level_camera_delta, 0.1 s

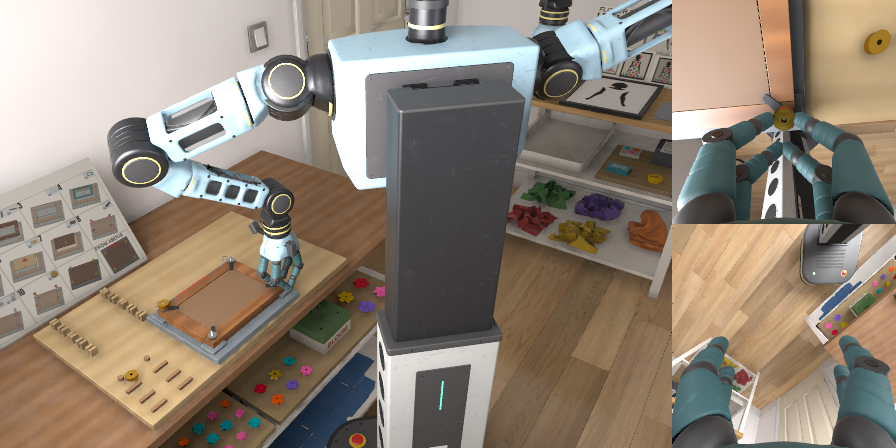R 463 480 1301, 0 100 0, -99 0 -14, 112, tips 19 -66 131, 19 66 131, -19 66 131, -19 -66 131. L -153 826 1027, 0 100 0, 68 0 73, 17, tips 19 16 130, 19 -17 130, -19 -6 130, -19 4 131. Base. Camera 904, -2 55 83, 100 4 0

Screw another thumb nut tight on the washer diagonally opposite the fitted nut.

R500500500500500500500t500500500i500500500m500500500r500500500 L502502504500482500486t500498500i500504498m500504498r500496498 B500500500
